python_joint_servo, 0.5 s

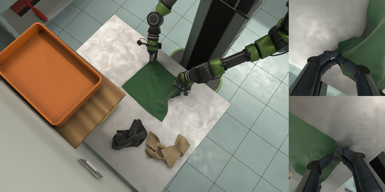R joints 7 -37 93 79 -33 85, 258 -149 849, 21 22 -95, -85 -44 -29, 0, tips 0 -4 145, 12 3 146, -12 5 147. L joints -32 -26 94 26 -31 138, 279 72 847, 6 0 -100, 57 -82 3, 0, tips 0 8 144, 12 -4 146, -12 -3 146. Torso joints 842. Base. Camera 729 210 2141, -21 -19 -96, -66 75 0
right.servo_j([0.121, -0.639, 1.629, 1.381, -0.577, 1.485])
right.gripper.move(0.000)
right.move_thumb(0.000, -0.004, 0.145)
right.move_index(0.012, 0.003, 0.146)
right.move_middle(-0.012, 0.005, 0.147)
left.servo_j([-0.560, -0.453, 1.642, 0.459, -0.535, 2.406])
left.gripper.move(0.000)
left.move_thumb(0.000, 0.008, 0.144)
left.move_index(0.012, -0.004, 0.146)
left.move_middle(-0.012, -0.003, 0.146)
torso.move(0.842)
base.move(0.000, 0.000, 0.000)

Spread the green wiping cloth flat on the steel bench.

right.servo_j([0.130, -0.638, 1.610, 1.404, -0.582, 1.451])
right.move_thumb(0.000, 0.021, 0.129)
right.move_index(0.012, -0.016, 0.136)
right.move_middle(-0.012, -0.017, 0.135)
left.servo_j([-0.572, -0.453, 1.625, 0.461, -0.515, 2.411])
left.move_thumb(0.000, -0.015, 0.131)
left.move_index(0.012, 0.013, 0.137)
left.move_middle(-0.012, 0.015, 0.136)
